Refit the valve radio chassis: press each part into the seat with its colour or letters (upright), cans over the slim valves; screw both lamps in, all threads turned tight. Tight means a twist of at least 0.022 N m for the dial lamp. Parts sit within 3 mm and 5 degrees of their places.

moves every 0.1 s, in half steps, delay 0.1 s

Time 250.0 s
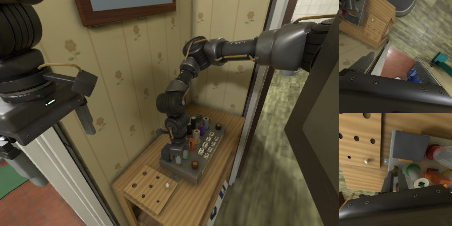C535 R502646364500600500533500594013e527544410 L449555299500600500471500404110e473479242

R500502500499620501500
R500502500499622501500e508514503
R500502500500620500500
R500502500500620500500
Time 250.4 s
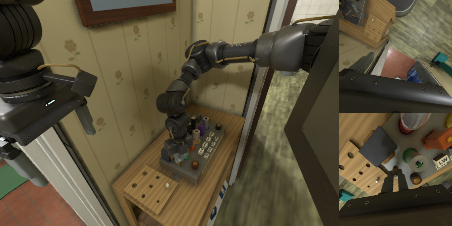C535 R502646364499600500589501546013e529547411 L449556299500600500471500404110e473479242

R500502500500622500500
R500502500500622500500
R500502500500620500500e507512502
R500502500499622501500
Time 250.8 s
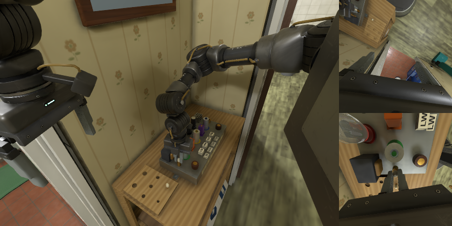C535 R502646364500600500588500452013e531551411 L449555299500600500471500404110e473479242

R500502500500622500500
R500502500500622500500e497496500
R500502500500620500500
R500502500500612500500
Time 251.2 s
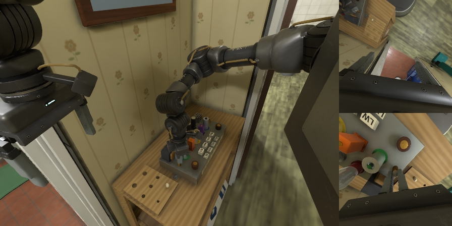C535 R502646364500600500519500402013e531553411 L449555299500600500471500404110e473479243

R500502500500574500500e504506502
hold
R500502500500504500500
hold
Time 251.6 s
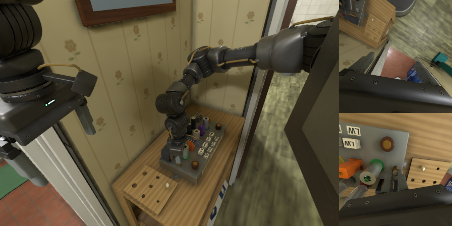C535 R502646364500600500476500403013e531553411 L449555299500600500471500404110e473479242

R500502500500500500509
hold
hold
hold
R501500499500490500500
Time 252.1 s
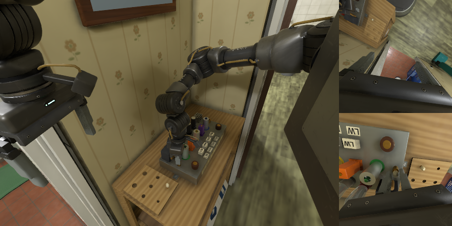C535 R502646364500600500475500403022e531553411 L449556299500600500471500404110e473479242

R501498499500450500500
R500498500500406500500
R500498500500384500500e492482500
R500500500500380500500
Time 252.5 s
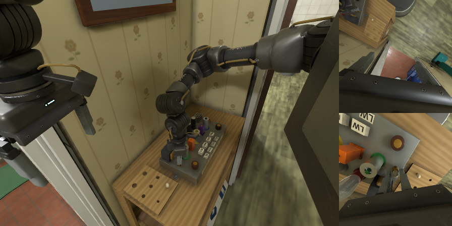C535 R502646364500600500520500402022e531552411 L449555299500600500471500404110e473479242

R499500499500380500500
R500500500500376500500
R501500499500378500500e490482498
R501498499500380500500
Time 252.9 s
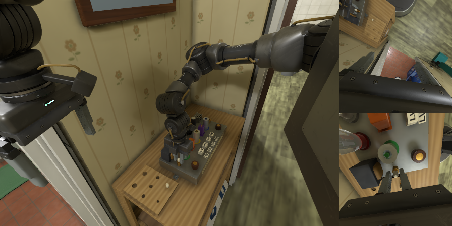C535 R502646364500600500582500443022e530549411 L449556299500600500471500404110e473479242

R500498500500380500500
R500500500500378500500e489484494
R500500500500378500500
R500500500500378500500
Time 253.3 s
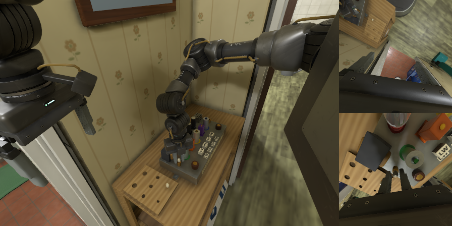C535 R502646364500600500597500526022e527546410 L449555299500600500471500404110e473479243

R500498500500380500500e489478497
R500500500500380500500
R500498500500378500500
R501500499500378500500
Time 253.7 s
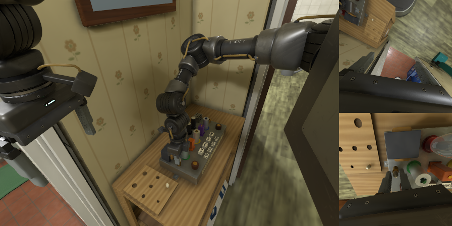C535 R502646364500600500532500595022e525542409 L449556299500600500471500404110e473479243

R500498500499378501500e488476492
R500500500500380500500
R500500500500378500500e497498497
R501500499500386500497
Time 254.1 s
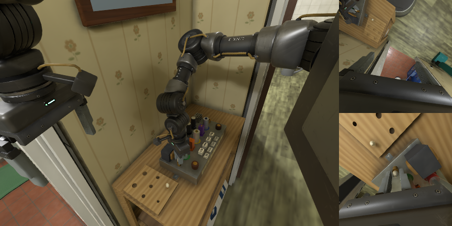C535 R502646364500600500447500585022e522537407 L449555299500600500471500404110e473479243

R501500501500428500500
R500498500500472500500
hold
hold
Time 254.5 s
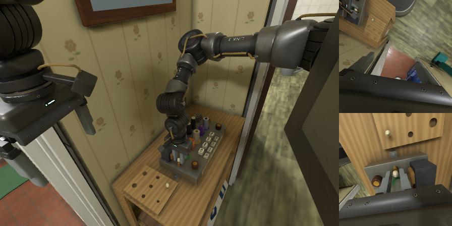C535 R502646364500600500416500555022e522538407 L449556299500600500471500404110e473479242

R500500500
R500500500500500500497
hold
R500500500500500500497
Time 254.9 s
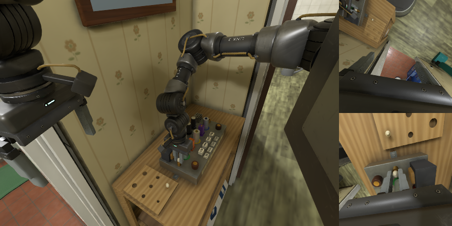C535 R502646364500600500416500555016e522538407 L449556299500600500471500404110e473479242

hold
R500500500500500500497
hold
R500500500500508500500
R500500500500548500500
R500500500500592500500
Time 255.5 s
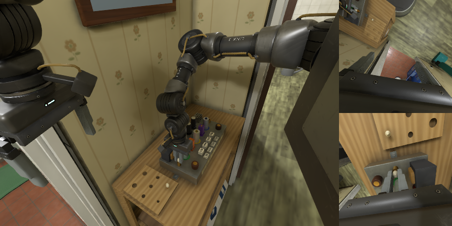C535 R502646364500600500417500556013e523538407 L449556299500600500471500404110e473479242

R500500500500616500500
R500500500500622500500
R500500500500622500500e511518506
R501500499500620500500
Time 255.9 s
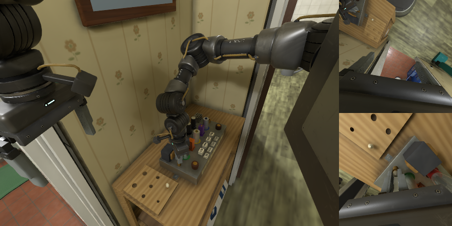C535 R502646364500600500478500598013e525542409 L449556299500600500471500404110e473479242

R501500499500620500500
R501502499500622500500e508514503
R501502499500622500500
R501502499500620500500
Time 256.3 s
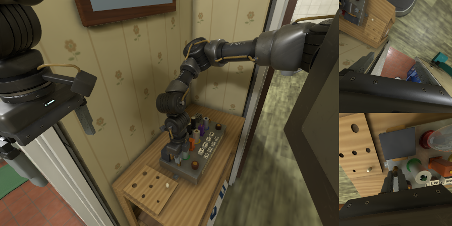C535 R502646364500600500561500580013e527545410 L449556300500600500471500404110e473479242

R501502499500620500500
R500502500500620500500
R500502500500620500500e507514502
R500502500500622500500
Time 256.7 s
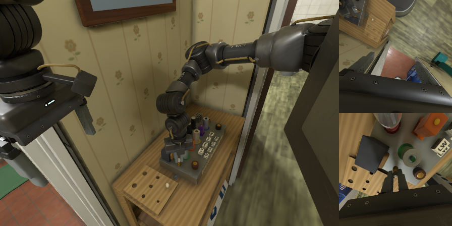C535 R502646364500600500600500505013e530549411 L449556299500600500471500404110e473479242

R500502500500622500500
R499502499499612501500
R499502499499572501500e504506502
R500502500500528500500
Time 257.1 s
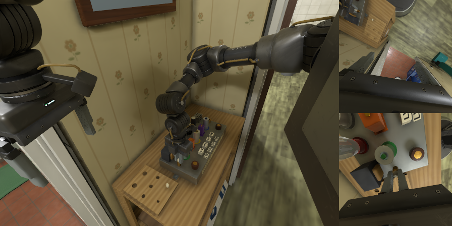C535 R502646364500600500570500428014e531552411 L449556299500600500471500404110e473479242

hold
hold
R500498500500550500500
R500496500500598500500e501500501
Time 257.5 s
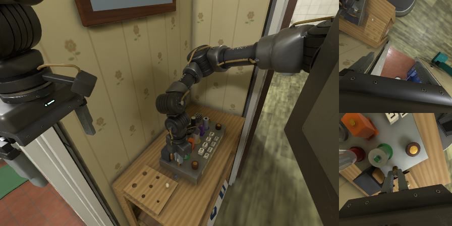C535 R502646364500600500560500420013e531552411 L449556299500600500471500404110e473479242

R500496500500620500500e499494501
R500496500500614500500
R500496500500574500500
R500498500500528500500
